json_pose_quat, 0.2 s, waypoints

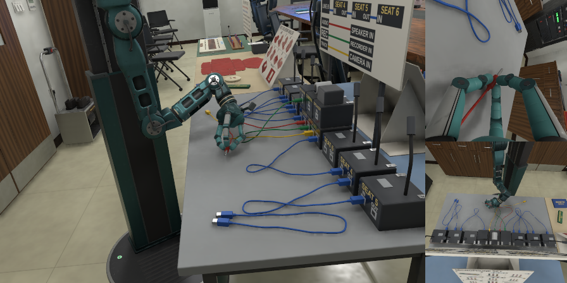R 294 197 40, 63 -55 -55, -37 -83 42, 10, tips 0 -16 152, 8 5 149, -13 7 151. Base. Camera 1131 -271 508, -81 40 -43, 49 87 -10
{"arm": {"position": [0.294, 0.197, 0.040], "rotation": [0.277, 0.876, -0.088, 0.385], "gripper": 0.010, "thumb": [0.000, -0.016, 0.152], "index": [0.008, 0.005, 0.149], "middle": [-0.013, 0.007, 0.151]}, "base": [0.000, 0.000, 0.000]}

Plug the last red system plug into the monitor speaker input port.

{"arm": {"position": [0.306, 0.202, 0.048], "rotation": [0.245, 0.880, -0.015, 0.407], "gripper": 0.000, "thumb": [0.000, -0.012, 0.150], "index": [0.009, 0.005, 0.150], "middle": [-0.008, 0.005, 0.149]}, "base": [0.001, 0.000, 0.000]}
